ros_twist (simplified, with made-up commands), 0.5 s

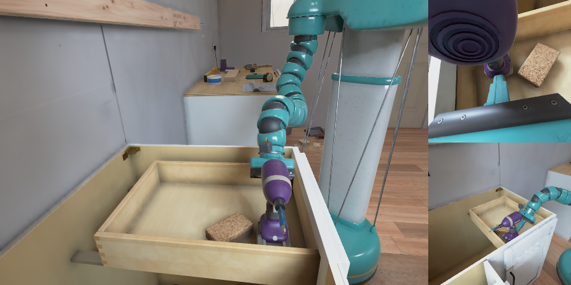R 745 196 69, 48 46 -74, 70 -72 1, 0. Camera 1144 521 470, -53 -75 -40, -80 60 -5

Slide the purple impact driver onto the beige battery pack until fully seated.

twist: {linear: {x: 0.004, y: 0.002, z: -0.002}, angular: {x: 0.00, y: 0.02, z: 0.00}}
gripper: {position: 0.000}
